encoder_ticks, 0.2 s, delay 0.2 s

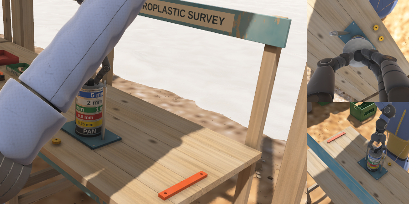R joints 136 6 -112 98 -66 43 53, 663 142 232, 0 0 -100, -65 76 0, 19, tips 0 -21 176, 15 18 177, -15 21 178. Torso joints 467. Base. Camera -196 -837 652, 74 58 -36, 64 -76 9
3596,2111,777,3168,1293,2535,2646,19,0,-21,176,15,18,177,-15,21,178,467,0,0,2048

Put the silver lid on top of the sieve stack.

3592,2112,777,3171,1295,2530,2649,4,0,-17,174,15,15,176,-15,16,176,467,0,0,2048
